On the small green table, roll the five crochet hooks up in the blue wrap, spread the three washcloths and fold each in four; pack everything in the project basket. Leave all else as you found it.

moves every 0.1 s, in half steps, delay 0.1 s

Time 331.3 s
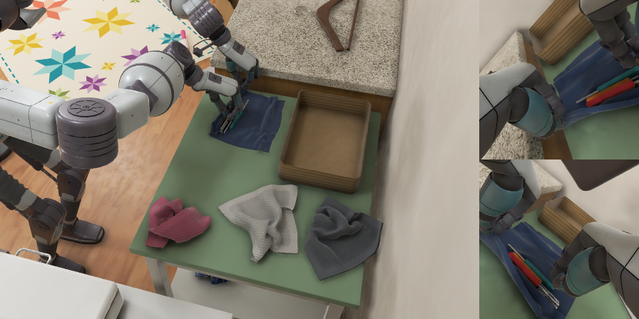C550 R491754513514599498599486491000t519552653i531565655m505564655e424670411 L501756553500598517404495527000t521447652i530430655m506434653e415692649

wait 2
Rt501503499i500498499m501499499
hold
Ri500498500
hold
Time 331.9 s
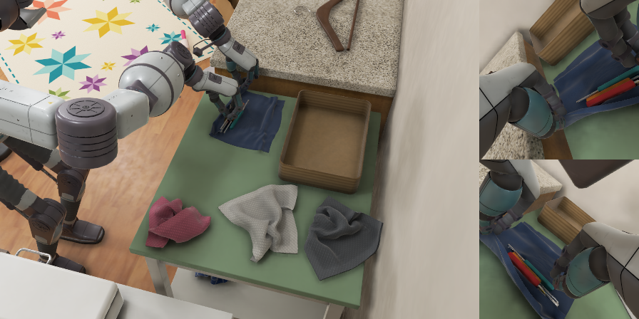C550 R491754513514599498599486491000t519552652i531565654m506564654e424670410 L501756553500598517404495527000t521447652i530430655m506434653e415692649

hold
hold
R497500499501500502500t501502500
R493502499t501498500i500503500m500503500
R488504495500500504500t501491500i501509500m500509500
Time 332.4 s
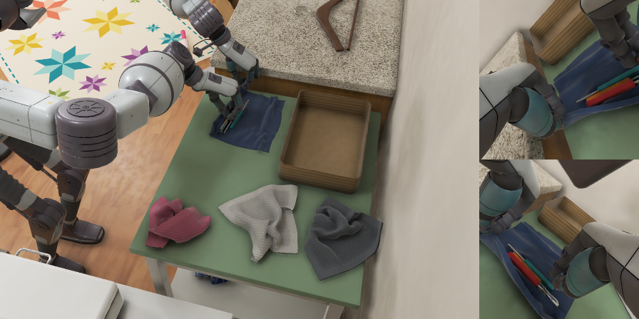C550 R490754513514599498599486491000t519552652i531564655m506564654e424670410 L501756553500598517404495527000t521447652i530430655m506434653e415692649

R483506493501502506500t501487501i501515502m500509501
R479506491502502508500i499510500m500509500
R475508491501500511500
R475508491501500511500t501499500i498500499
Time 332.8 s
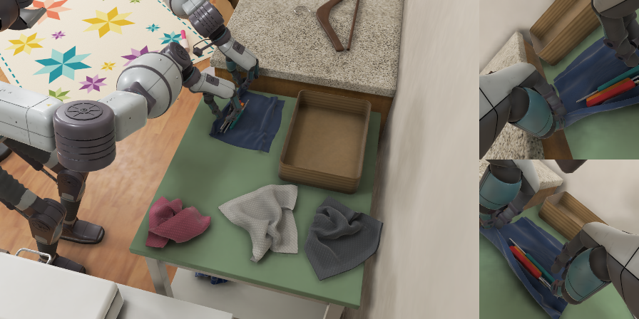C550 R487756511510599499599490490015t520540653i532577656m506574655e423671408 L501756553500598517404495527000t521447652i530430655m506434653e415692649

R476508490501502511500
R476510490501502511500
R476512493501502511500
R477516494501502511500
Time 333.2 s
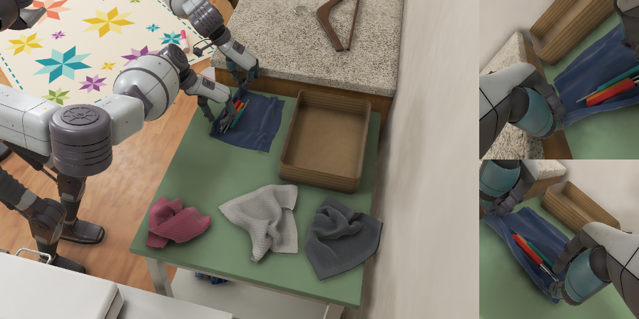C550 R482757509503600500599497489017t521539653i530577655m506576654e422671406 L501756553500598517404495527000t521447652i530430655m506434653e415692649

R481518494501502511500
R486520496
R492520498500502504500
R495516498
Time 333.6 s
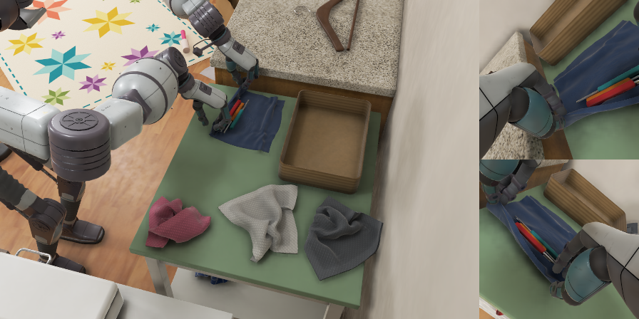C550 R477761508496600501599504488017t521539653i530577655m506576654e421673404 L501756553500598517404495527000t521447652i530430655m506434653e415692649

R500508500
R500504500
hold
hold
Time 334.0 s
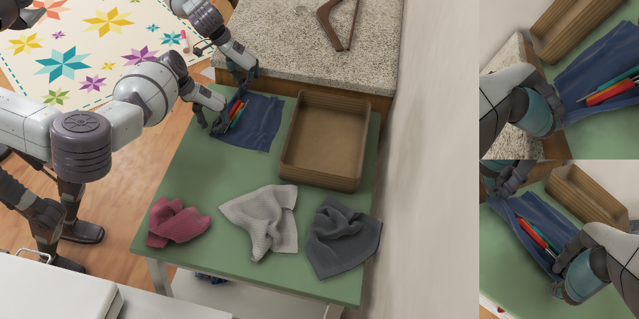C550 R476763508495600501599505487017t521539653i530577655m506576654e421674405 L501756553500598517404495527000t521447652i530430655m506434653e415692649

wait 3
R498500501501500497500
R496502502500500496500
R496502500499500494500
R496502500498500492500
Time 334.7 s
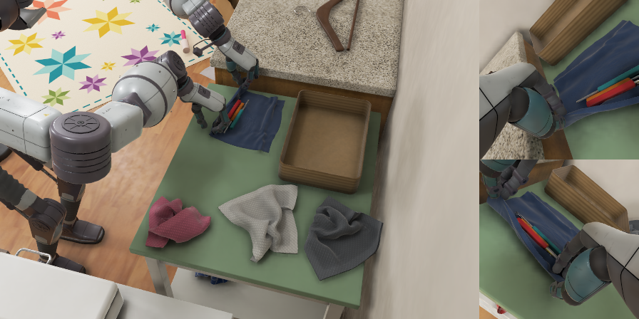C550 R476764508496600501599504487017t521539653i530577655m506576654e421675404 L501756553500598517404495527000t521447652i530430655m506434653e415692649

R496502500498500492500
R494504501498500492500
R496504500499500494500
R497506499
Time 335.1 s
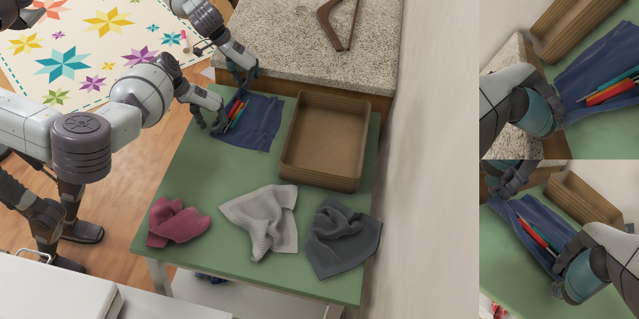C550 R475764508502600500599498487017t521539653i530577655m506576654e421675405 L501756553500598517404495527000t520447652i530430655m506434653e415692649

R499506498
R498506501
hold
R500502500
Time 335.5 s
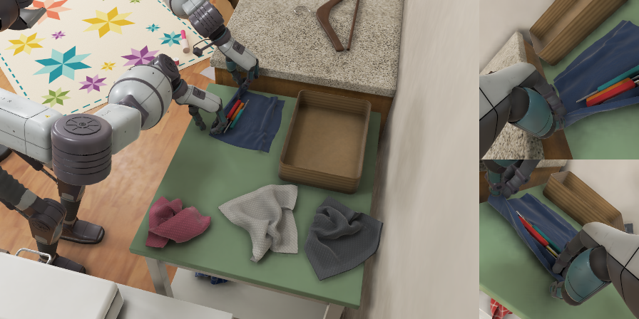C550 R475765508503600500599497487017t521539653i530577655m506576654e421676405 L501756553500598517404495527000t520447652i530430655m506434653e415692649

R500502500
hold
hold
hold
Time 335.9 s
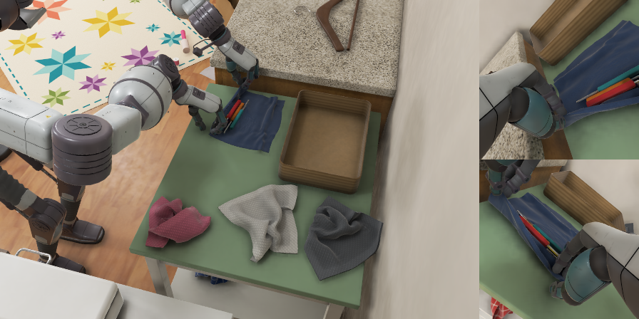C550 R475766508503600500599497487017t521539653i530577655m506576654e421676405 L501756553500598517404495527000t520447652i530430655m506434653e415692649

R502500499t500501500i500498499m500499500
Rt501503499i500496499
R504500500t501511497i500492498m500497499
Rt500502500i500498500m500498500
R503500501t500500501i500499501m500497501
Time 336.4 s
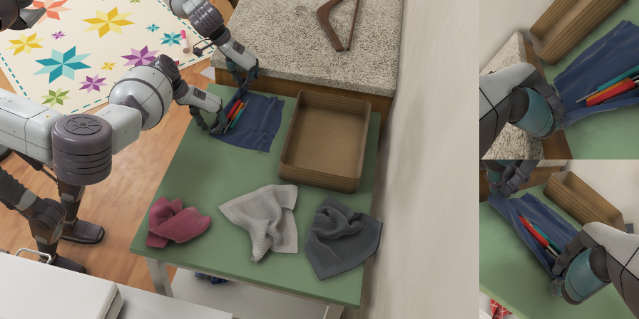C550 R475766508503600500599497487007t522546651i530571653m506574654e421676405 L501756553500598517404495527000t520447652i530430655m506434653e415692649

R502500499t499498502i500499501m500497501
R504500498t500502501m500496500
R504500500t501505499i500496499m500498499
Rt502515495i500490497m500495498
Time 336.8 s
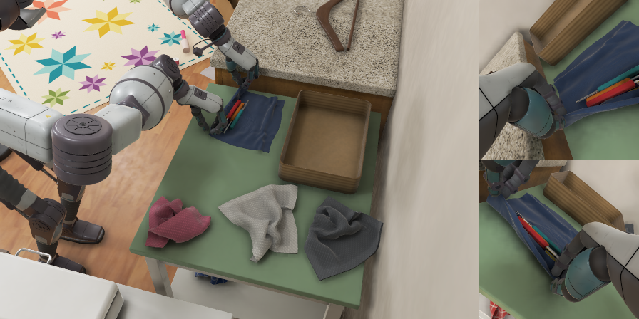C550 R476766508503600500599497487005t521545653i530570654m506571654e421676405 L501756553500598517404495527000t520447652i530430655m506434653e415692649

R503500501t500502500i500498500m500497500
Rt499498501i500500501m500497501
Rt499495501i500502500m500497501
Ri500502500m500496500
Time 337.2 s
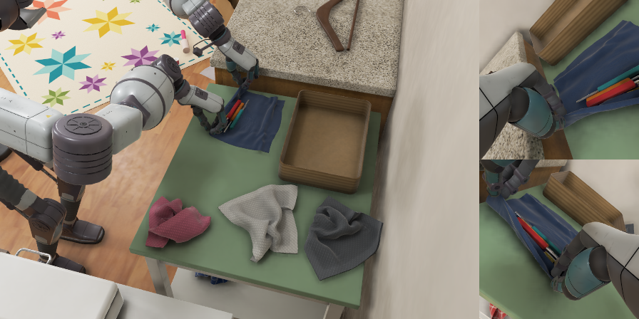C550 R477766508503600500599497487000t522549653i530568654m506567654e421676405 L501756553500598517404495527000t520447652i530430655m506434653e415692649

Rm500495500
Rt501500500m500498500
Rt502512497i500493498m500498498
Rt503522492i499486495m500495496
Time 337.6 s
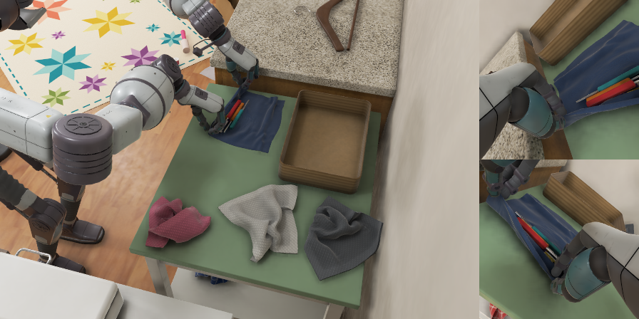C550 R476766508503600500599497487000t521546653i530569654m506563654e421676405 L501756553500598517404495527000t520447652i530430655m506434653e415692649

Rt503527489i499483493m500493496
hold
Rm501494497
Ri500483493m501494497
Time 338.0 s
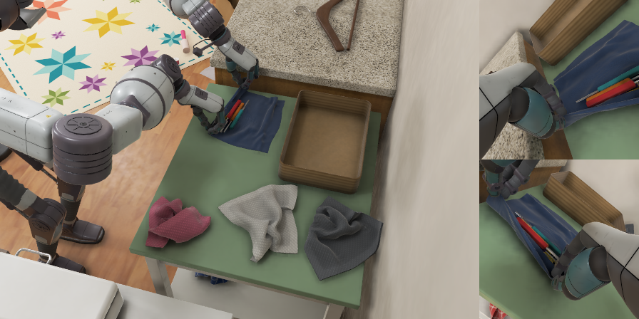C550 R476766508503600500599497487000t521551652i529567654m506561653e421676405 L501756553500598517404495527000t520447652i530430655m506434653e415692649

hold
R500498500499500498500
R500496500t503525489
R500494500498500496500
R500492500499500494500
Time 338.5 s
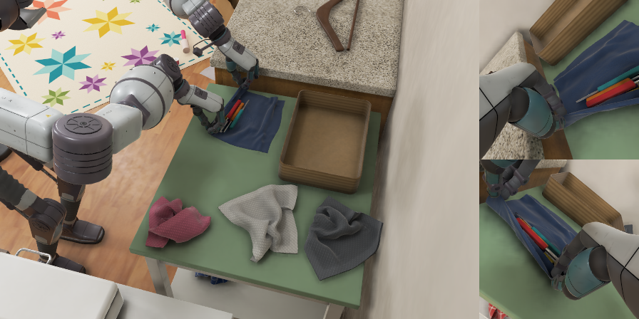C550 R477765508504600499599496487000t521553651i530567654m506559652e421676405 L501756553500598517404495527000t520447652i530430655m506434653e415692649

R498490501499500494500t504521491i499482492m500496498
R499488498499500494500
R500488500499500494500m501495498
R500490500499500494500
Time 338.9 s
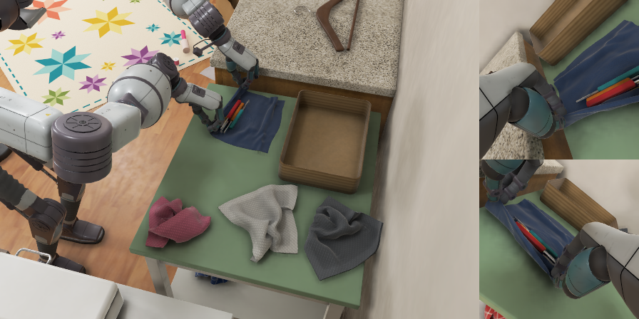C550 R477763508509600498599491487000t521555651i529568654m505559652e421675405 L501756553500598517404495527000t520447652i530430655m506434653e415692649

R500490500499500494500t504521491
R500492500499500494500
R500494500
Ri500481492m500494497
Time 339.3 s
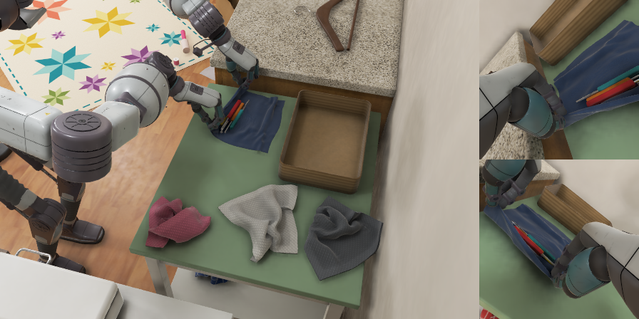C550 R477761508513599498598486487000t521555651i529568654m506559652e421674405 L501756553500598517404495527000t520447652i530430655m506434653e415692649

hold
hold
hold
hold
R500498500501500497500t503520491i496484493
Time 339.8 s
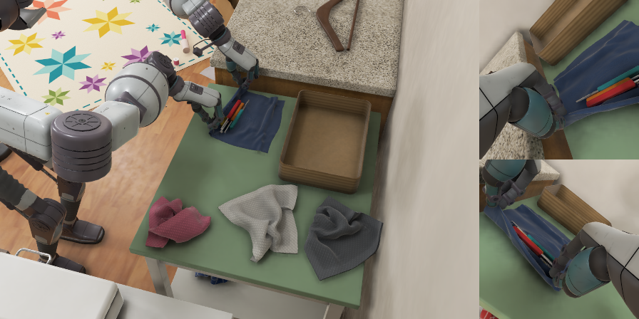C550 R477761508513599498598486487000t522556651i533565654m506559652e421674405 L501756553500598517404495527000t520447652i530430655m506434653e415692649

R502498499500500496500m501496498
L500500500501500497500
Rt503519491
Rt502512494i499488495m500499499 L500500500500500500500
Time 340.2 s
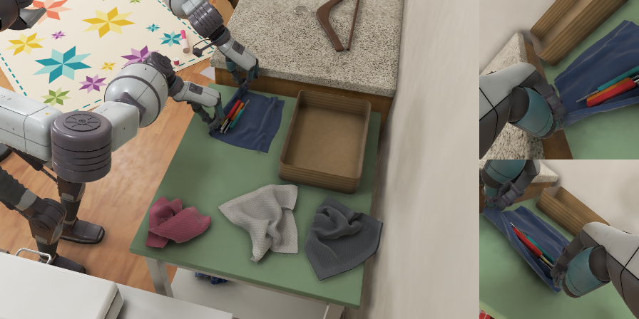C550 R477760508515599498598484487000t521556651i531566654m506559653e421674405 L501756553501598518404496527000t520447652i530430655m506434653e415692649

Rt501505497i499493497m499501500
Rt500498500i500498499m499503501
Rt499494501i500501500m499505502
Rt499493501i500503501m499506502
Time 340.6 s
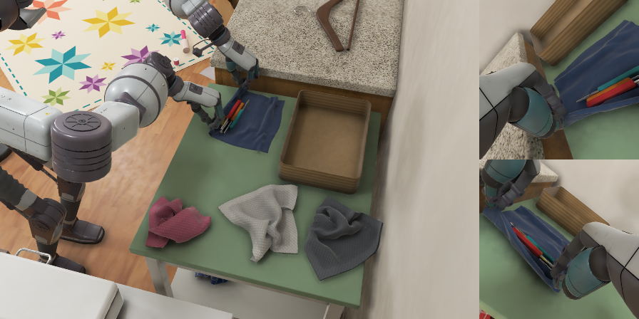C550 R477760508515599498598484487000t521554650i531566654m506560653e421674405 L501756553501598518404496527000t520447652i530430655m506434653e415692649

R498500501501500502500t499489501i501507501m499510502
R497502499500500504500t500486501i500512501m500514501
R496502500501502506500t500488501i499511500m500513500
R494502501501502506500t501492501i499507500
